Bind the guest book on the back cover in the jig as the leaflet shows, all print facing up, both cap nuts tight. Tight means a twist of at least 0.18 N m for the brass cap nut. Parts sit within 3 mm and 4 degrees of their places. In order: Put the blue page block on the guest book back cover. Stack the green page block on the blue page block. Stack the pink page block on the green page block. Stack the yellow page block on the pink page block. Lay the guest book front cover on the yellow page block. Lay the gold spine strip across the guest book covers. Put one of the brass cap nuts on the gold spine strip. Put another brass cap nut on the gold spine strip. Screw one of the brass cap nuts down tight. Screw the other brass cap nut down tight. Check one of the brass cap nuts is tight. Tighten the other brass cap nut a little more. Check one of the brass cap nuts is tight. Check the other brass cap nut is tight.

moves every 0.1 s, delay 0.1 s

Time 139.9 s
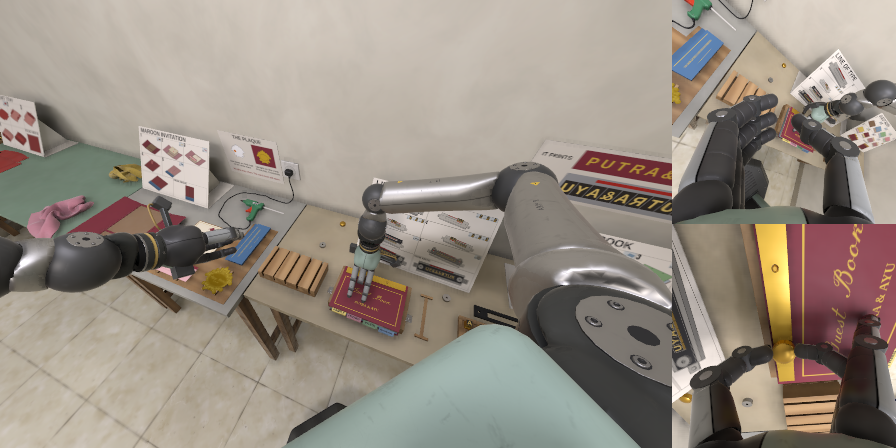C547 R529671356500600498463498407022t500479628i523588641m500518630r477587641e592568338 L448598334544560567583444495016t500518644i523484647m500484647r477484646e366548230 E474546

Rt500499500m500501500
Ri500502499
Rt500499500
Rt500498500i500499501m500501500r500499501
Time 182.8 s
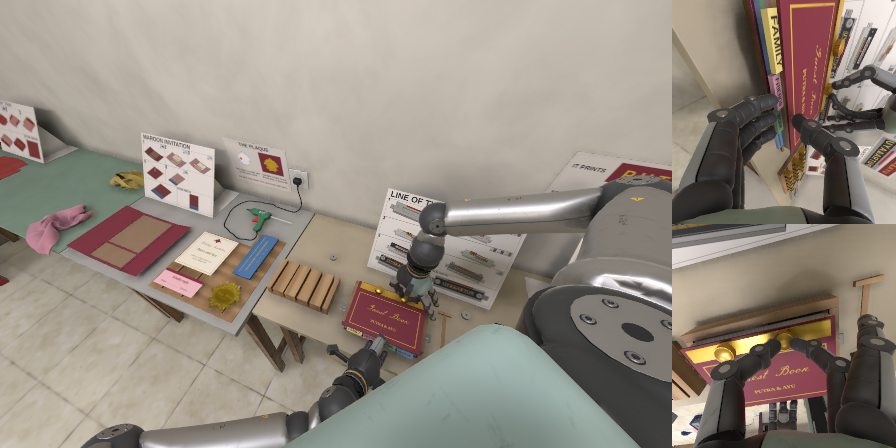C546 R557667335500600501580500440009t500488642i523585642m500514645r477587641e620562318 L533672303549558565534418546016t500518644i523484647m500484647r477484646e420626246 E474546

R498502499500555501500t500499500i500499500m500494498r500499501e498498502
R498502499500555501500t500499501i500500499m500495499r500496502
R498502500501553500500r500497502
R498502500501554500500i500498501m500494498r500501499
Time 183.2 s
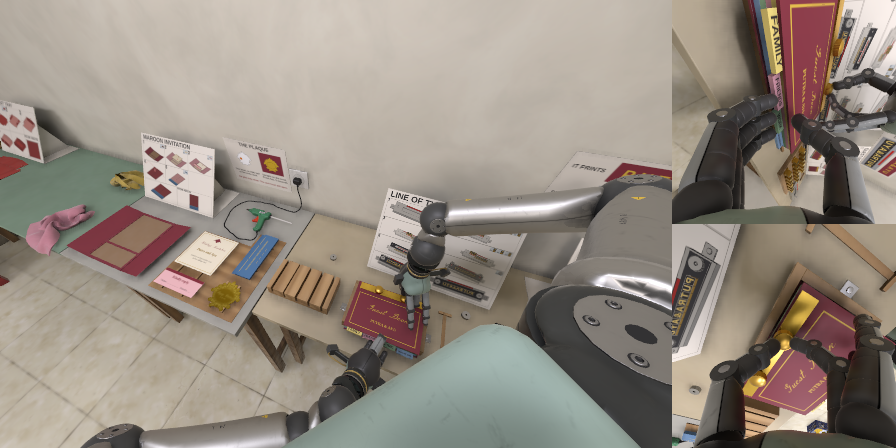C546 R557667335500600500512500401010t500487642i523582643m500514644r477585643e620561319 L533672303549558565534418546016t500518644i523484647m500484647r477484646e419626246 E474546

R498502500500554501500i500495502r500500499
R498502500500555501500
R499502500500554500500r500498501
R499502500500554500500r500495502
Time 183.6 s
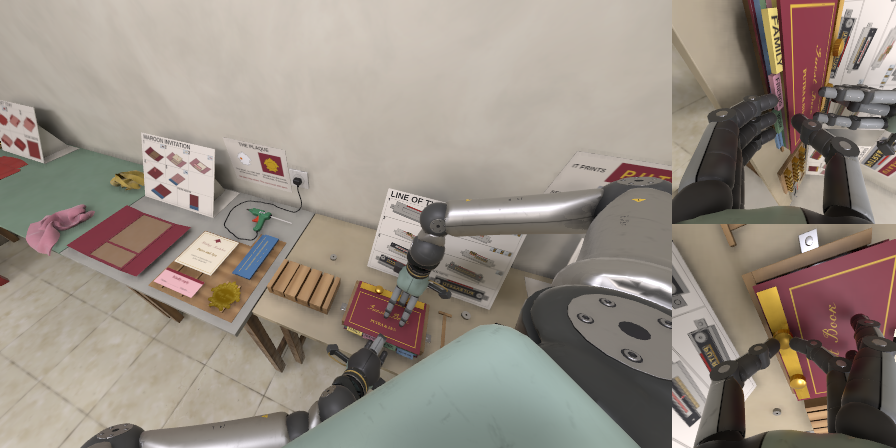C546 R557667335500600500436500423010t500486642i523579644m500514644r477582643e620562318 L533672303549558565534418546016t500518644i523484647m500484647r477484646e420626246 E474546

R500502500501550500500
R500502500501531500500 Li500504498
R500502500500512500500
hold
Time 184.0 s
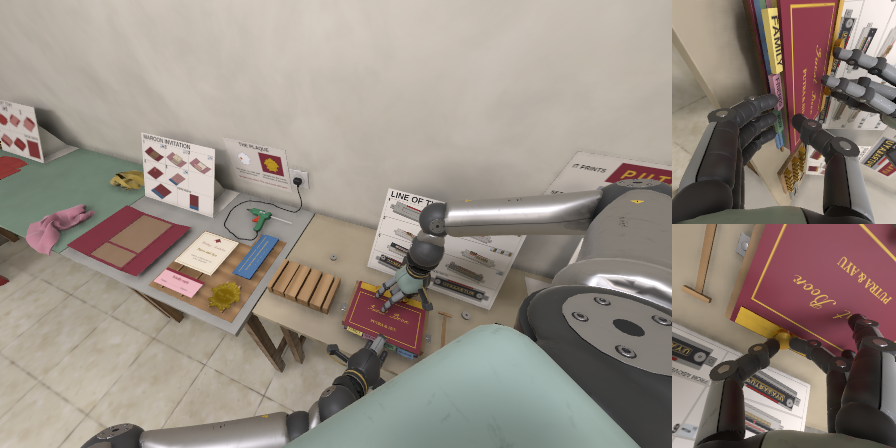C546 R557667335500600501402500479010t500486643i523578645m500513644r477578645e620563318 L533672303549558565534418546016t500518644i523484647m500484647r477484646e420626246 E474546

hold
R500499499
hold
hold
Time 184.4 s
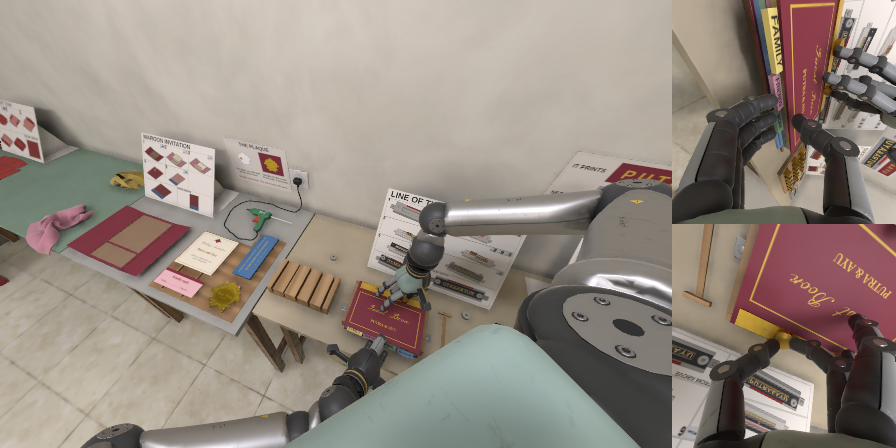C546 R557667335500600500402500481010t500486643i523578645m500513644r477578645e620563318 L533672303549558565534418546016t500518644i523484646m500484647r477484646e420626246 E474546

Li500505499
R500499499
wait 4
R500501499500496500500t500499500i500503499m500497499r500503499
R501503499500489500500t500496501i500513493m500502501r500512494
R501503499500472500500t500492502i500516491m500507502r500518489
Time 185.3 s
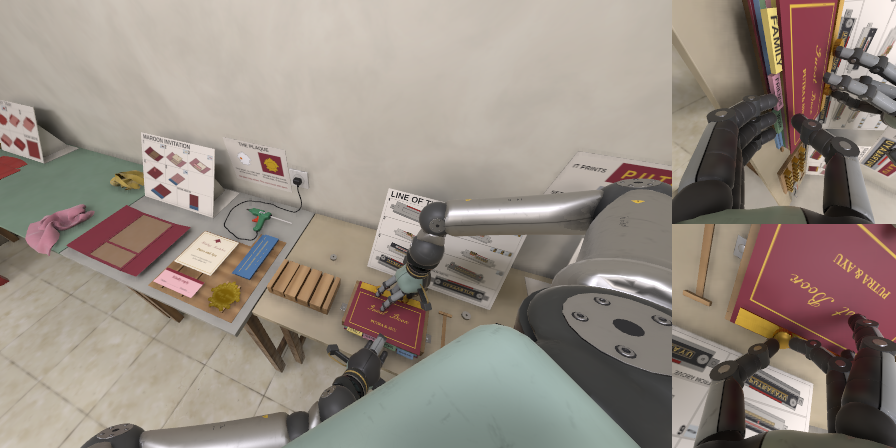C546 R557667335500600500402500479010t500486643i523578645m500513644r477578645e620563318 L533672303549558565534418546016t500518644i523484647m500484647r477484646e420626246 E474546

R501503499500454500500t500491502i500518489m500509502
R500503499500446499500t500490502i500515489m500510502r500513491
R499501499500445499500t500492502m500507502r500508494
R499499499500445500500t500496501m500503501r500506495
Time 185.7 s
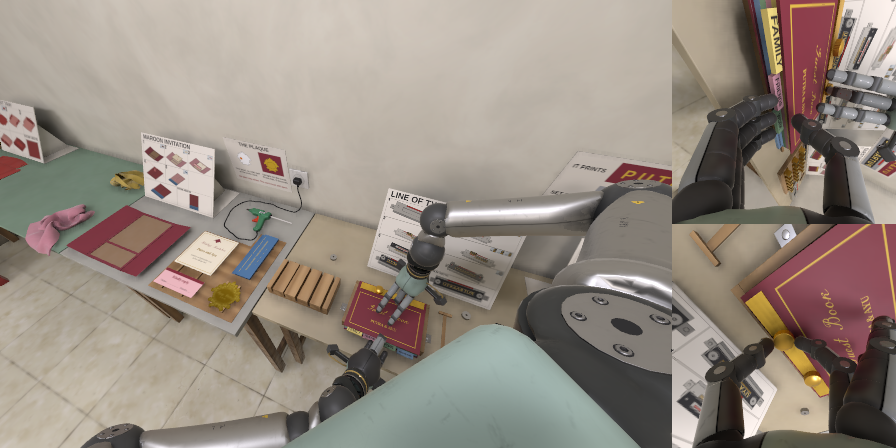C546 R557668335500600500431500428025t500478644i523599633m500521646r477596634e620563318 L533672303549558565534418546016t500518644i523484647m500484647r477484646e420626246 E474546

R499498499500444500500t500499500i500504497m500499500r500504497
R500499499500445500500t500501500e499498501
R500499499500445500500i500503497
R500499499500445500500t500501500i500501499
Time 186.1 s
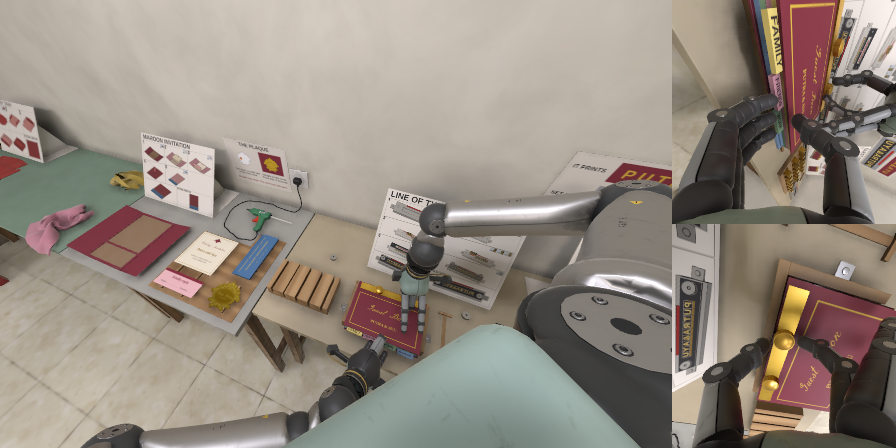C546 R557668335500600500507500400031t500475645i523602630m500523647r477603629e620563318 L533672303549558565534418546016t500518644i523484647m500484647r477484646e420626246 E474546

R499499498500445499500
R499499499500446499500
R499499499500445500500
R500499499500446500500e500496501
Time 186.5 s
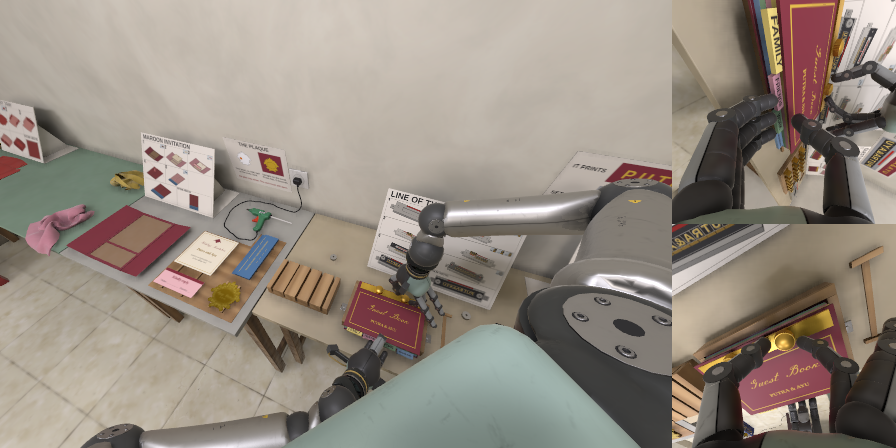C547 R557668335501600500579500439029t500475645i523603629m500522647r477603629e620563318 L533672302549558565534418546016t500518644i523484647m500484647r477484646e420626246 E474546

R500499498500444500500
R499499499500445500500
R500500499500445500500
R500499499500445500500
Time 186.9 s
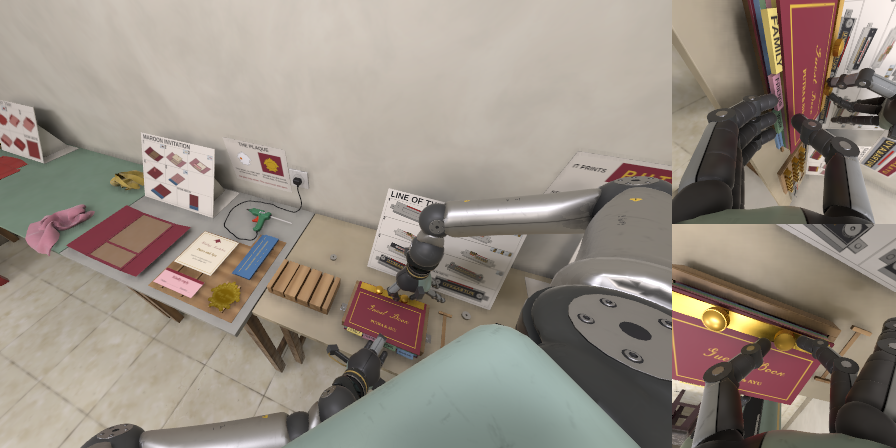C546 R557668335500600500599500517029t500475645i523603629m500522647r477603629e620562318 L533672302549558565534418546016t500518644i523484647m500484647r477484646e420626246 E474546

R500499499500449500500
R499499499500468500500
hold
hold
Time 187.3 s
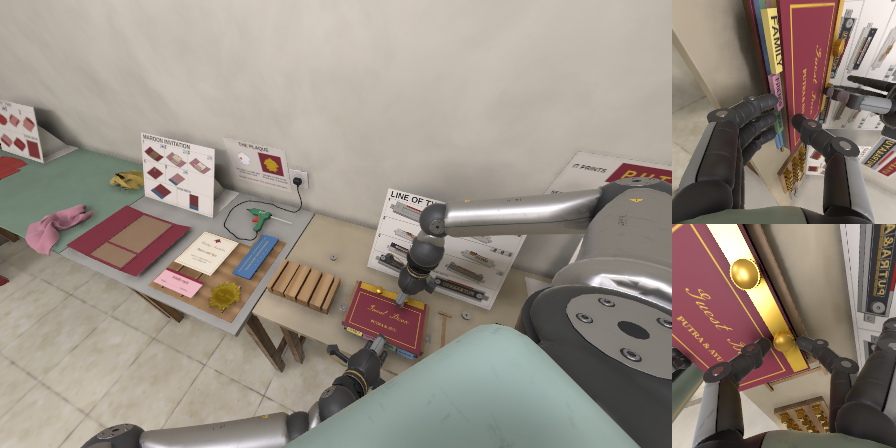C547 R557668335500600500564500577029t500475645i523603629m500522647r477603629e620562318 L533672302549558565534418546016t500518644i523484647m500484647r477484646e420626246 E474546

R500499498500500500500
hold
Rt500502500m500498500
R500499499t500506500m500495500
Rt500507498i500498502m500490497r500499501
R500499499500502500500t500502500i500499500m500499500r500499500
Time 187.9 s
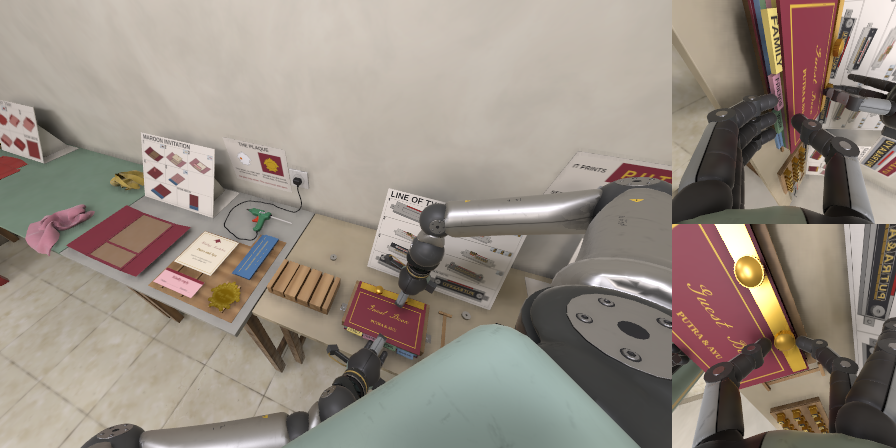C547 R557668335500600500564500577026t500477645i523603629m500521647r477603629e620562318 L533672302549558565534418546016t500518644i523484647m500484647r477484646e420626246 E474546

R500499499500504500500t500502499m500497499
R500499498500509500500t500509497i500497502m500486495r500498501
R500499498500518500500t500517493i500496503m500475489r500497502
R500499499500533500500t500520492i500495504m500470486r500496503
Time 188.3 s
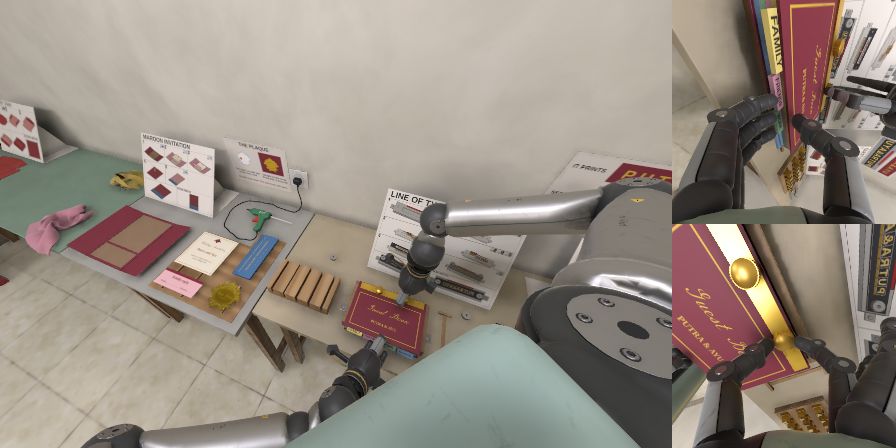C547 R557668335500600500570500572021t500480645i523601630m500519646r477598633e620562318 L533672302549558565534418546016t500518644i523484647m500484647r477484646e420626246 E474546

R499500499500546500500t500515494i500494505m500477490r500496503e499498502
R499501498500551500500t500509497i500494505m500481492r500498502
R499502498500554500500t500507498i500493504m500484494r500499501
R499502498500554500500t500504499i500493504m500488496r500499500
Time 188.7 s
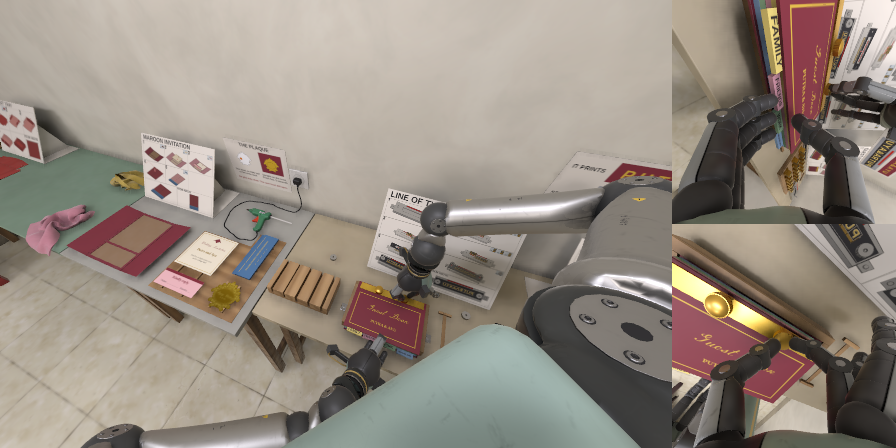C546 R557668335500600500598500518009t500487642i523595635m500513645r477590639e620562318 L533672303549558566534418546016t500518644i523484647m500484647r477484646e420626246 E474546

R499502498500553500500t500502500i500493504m500492497
R499502499500554500500t500499500i500495503m500495498r500499501
R499502499500553500500t500498501m500497499r500496502
R499502499500554500500t500497501i500498502m500499500r500497502 Li500505499
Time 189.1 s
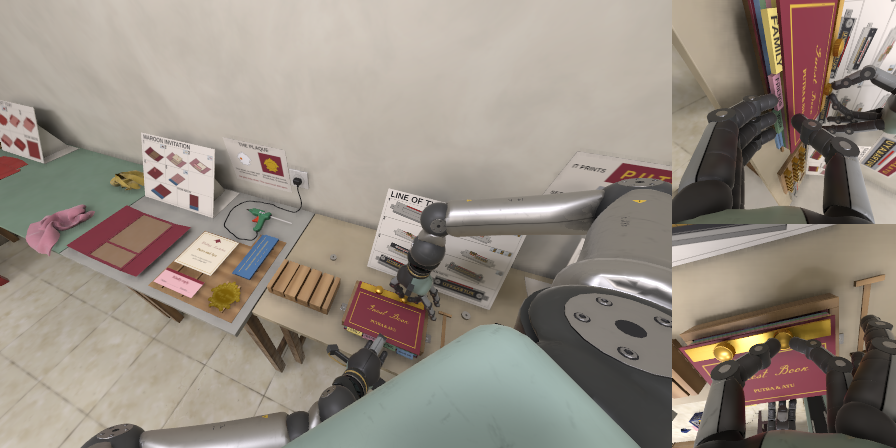C546 R557668335500600500581500441009t500487643i523587640m500514645r477589640e620563318 L533672303549558565534418546016t500518644i523484647m500484647r477484646e420626246 E474546

R499502499500553500500t500496501i500500501m500500501r500501499
R499502499500554500500t500497501i500502499r500502499e497499503
R499502499500555500500i500502499m500499500r500502498
R500502500500553500500t500499501i500501499m500498499
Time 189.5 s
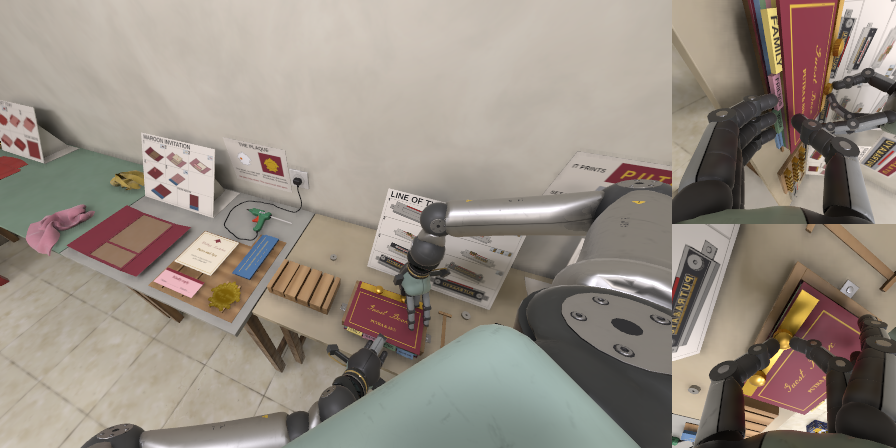C546 R557667335500600500512500401010t500486642i523586641m500514645r477588640e620563318 L533672303549558565534418546016t500518644i523484647m500484647r477484646e420626246 E474546

R500502500500553500500t500500501i500499500m500497499r500499500
R500502499501554500500i500498501m500496499r500498501 Li500505498
R500502499500554500500t500501500i500497502m500494498r500495503
R500502499500554500500t500500501i500496502m500495499r500494503
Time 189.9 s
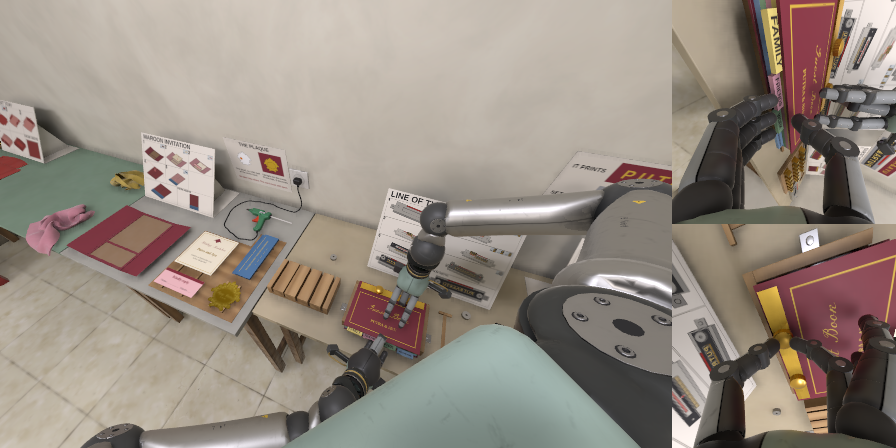C546 R557667335500600501429500430010t500486643i523586641m500514645r477587640e621563318 L533672303549558565534418546016t500518644i523484647m500484647r477484646e420626246 E474546

R500502499500550500500r500496502
R501502499500531500500i500499501m500496500r500499501
R501502499500511500500t500499501i500502499m500498500r500502499
Rt500498501i500505498m500499500r500504498
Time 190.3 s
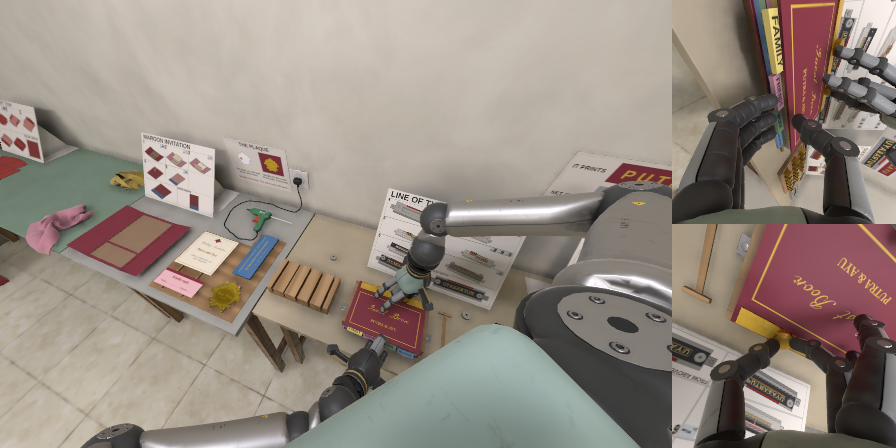C546 R557667335500600500402500479010t500486643i523582643m500514645r477583643e621563318 L533672303549558565534418546016t500518644i523485647m500484647r477484646e420626246 E474546

Rt500497501i500506496m500500501r500506496
R500499499i500508495m500501500r500508495
Ri500507495r500508495
Ri500506496r500506496 Li500504498
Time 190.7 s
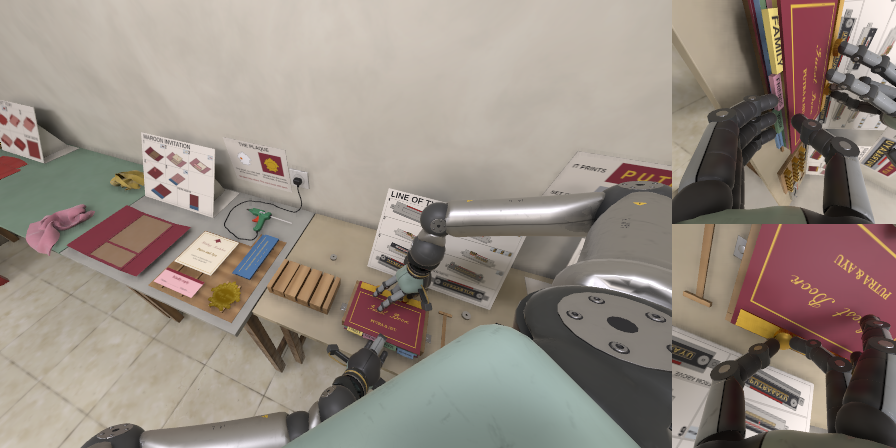C546 R557667335500600500402500481011t500485643i523589639m500514646r477589639e621563317 L533672303549558565534418546016t500518644i523484647m500484647r477484646e420626246 E474546

Ri500504497r500504497
Ri500503498
R499500499500499500500r500502499 Li500504499
R500501499500495500500t500497501i500503498m500502501r500503498
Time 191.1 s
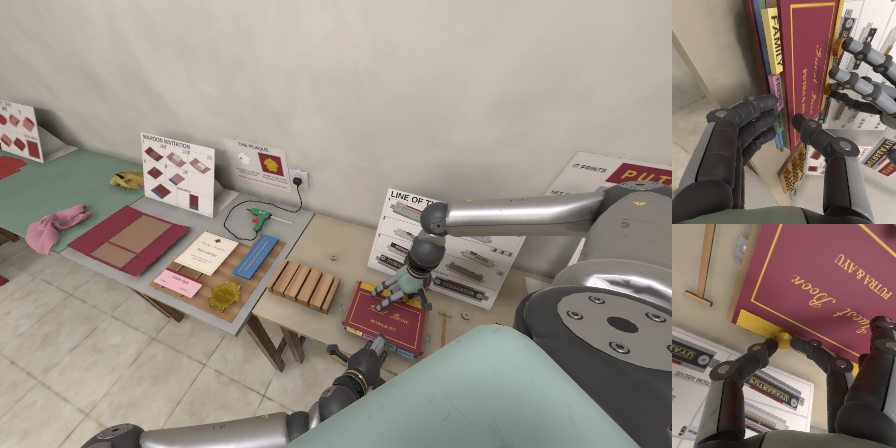C546 R557667335500600500402500481013t500484644i523595635m500515645r477595635e621563317 L533672303549558565534418546016t500518644i523484646m500484647r477484646e420626246 E474546

R500502499500486500500t500494501i500506496m500506501r500506496
R500502499500468499500t500492501i500506495m500508501r500506495
R500502499500452499500t500493501i500505496m500508502
R500501499500445500500t500494500m500505501
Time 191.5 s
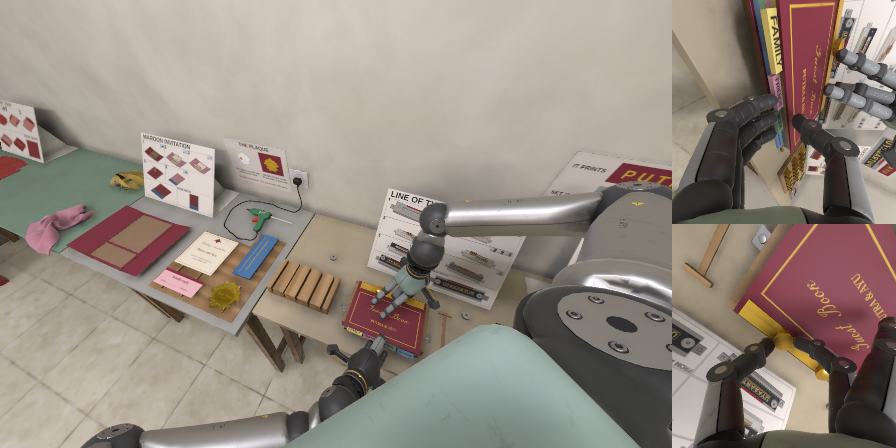C546 R557668335500600500414500448023t500479645i523601631m500520646r477601631e620564318 L533672303549558565534418546016t500518644i523484646m500484647r477484646e420626246 E474546

R500499499500445500500t500498500m500502500
R500498499500445500500 Li500505499
R499499499500446500500m500499500
R499499499500444500500
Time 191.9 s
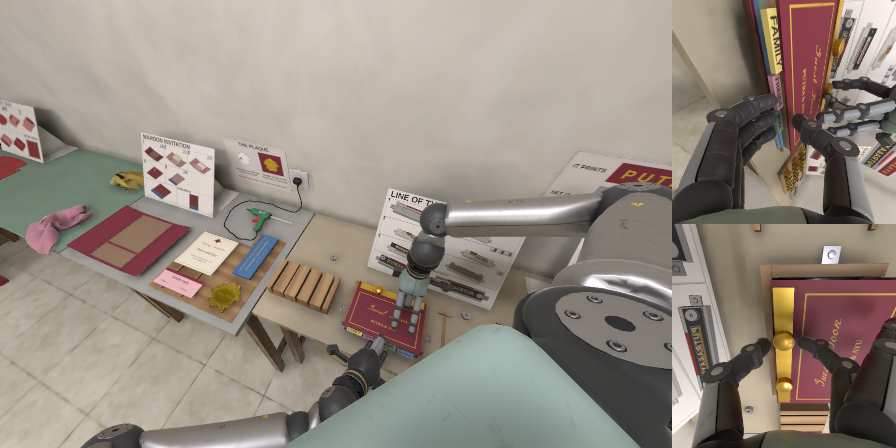C547 R557668335500600500481500402030t500475645i523603629m500523646r477602629e621564317 L533672303549558565534418546016t500518644i523484647m500484647r477484646e420626246 E474546

R499499499500445500500e499497502
R500499499500446500500
R500499499500445500500
R500499498500445499500
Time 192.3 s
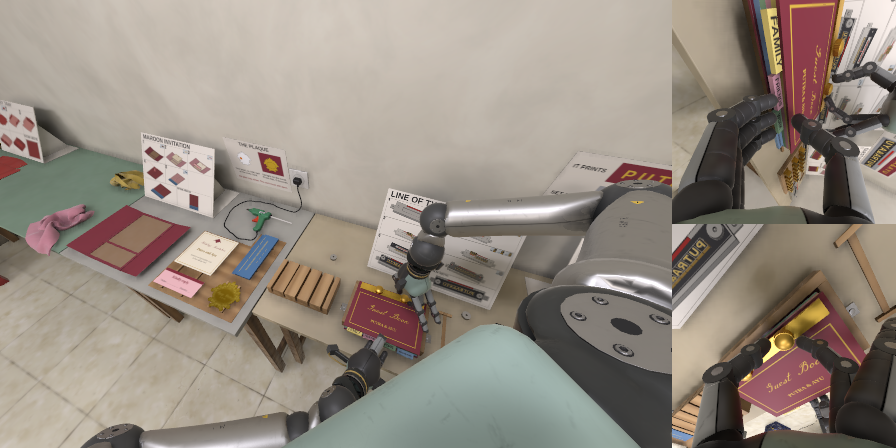C547 R557668335500600500560500420029t500476645i523603629m500522647r477602629e620563318 L533672302549558565534418546016t500518644i523484647m500484647r477484646e420626246 E474546

R500499499500446500500
R499499499500446500500
R500499499500445500500
R500500498500446500500e498497502
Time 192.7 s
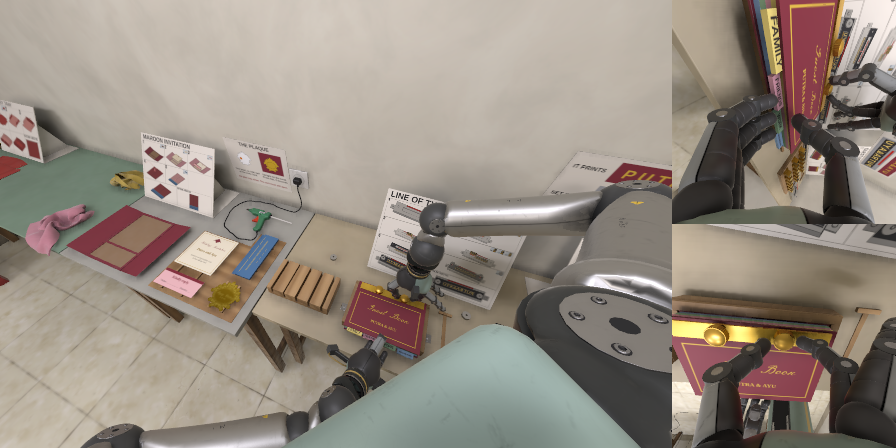C547 R557668335500600500600500491029t500476645i523603629m500522647r477602629e620563318 L533672302549558565534418546016t500518644i523484647m500484647r477484646e420626246 E474546

R500500499500446500500
R499499499500445500500
R500499498500452500500
R500499499500473500500 Li500505498
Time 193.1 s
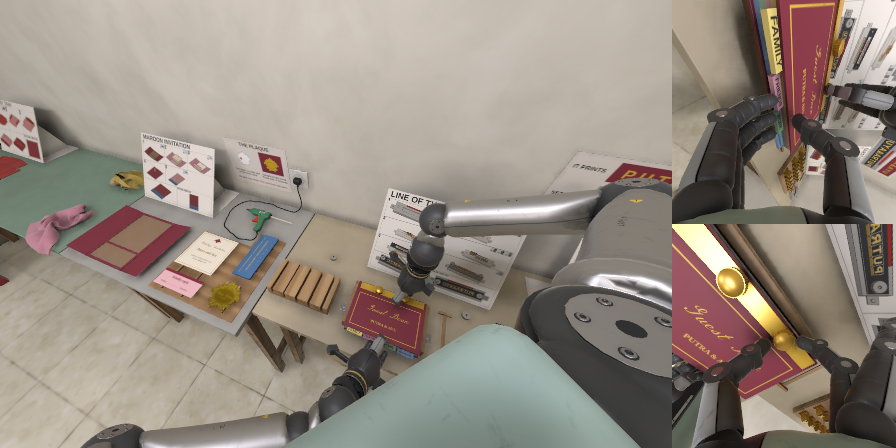C547 R557668335500600500570500572029t500476645i523603629m500522647r477602629e620563318 L533672302549558565534418546016t500518644i523484647m500484647r477484646e420626246 E474546

hold
hold
R499498499
R499498499501501500500t500504500m500496500
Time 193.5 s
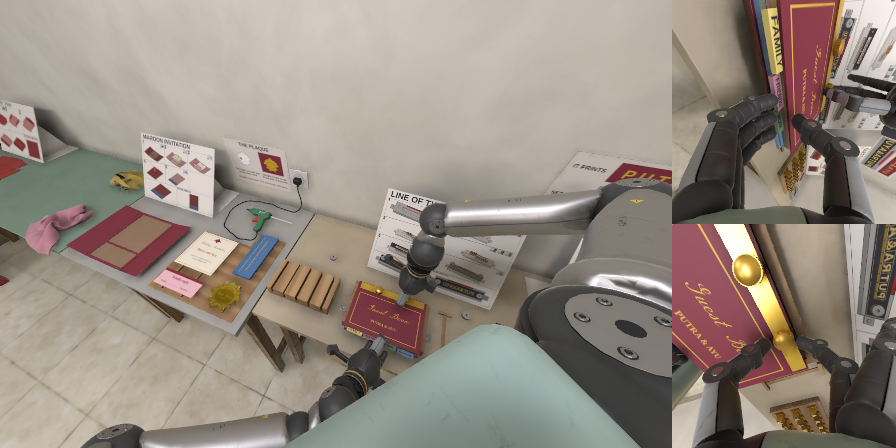C547 R557668335500600500564500577029t500476645i523603629m500522647r477602629e620563318 L533672302549558565534418546016t500518644i523484646m500484647r477484646e420626246 E474546

Rt500505500m500495500 Li500505499
R499499499500503500500
R499499499500510500500m500496499
R499500499500518500500t500508497i500497502m500485494r500496503
